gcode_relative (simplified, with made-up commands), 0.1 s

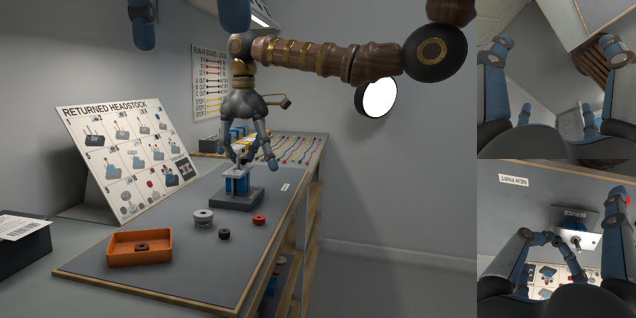R 525 -430 123, 0 0 -100, 73 69 0, 17, tips 0 -18 178, 124 0 174, 0 19 178, -115 0 177. L 558 205 368, 0 0 -100, 0 -100 0, 195, tips 0 110 179, 110 0 179, 0 -110 179, -110 0 179. Base. Camera 412 435 322, 14 -96 -23, -99 -15 0

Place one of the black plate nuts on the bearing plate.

T1 G91 G1 X-0.1 Y0.9 Z0.1 A-0.1 B0.0 C-10.8 S2.2
